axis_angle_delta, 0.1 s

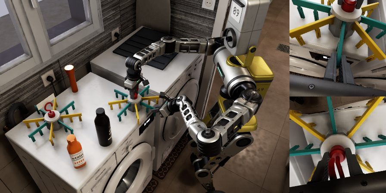R 543 -28 1016, 0 0 -100, 53 85 0, 32. L 437 49 973, 62 -44 -65, -58 -81 0, 7. Base. Camera 544 935 1915, -4 -72 -69, -100 6 0

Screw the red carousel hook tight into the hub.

right rotation: 0.00 0.00 -1.00 13.0; gripper: 0.0
left position: 0.0 0.0 0.0; gripper: 0.6
base: 0.0 0.0 0.0
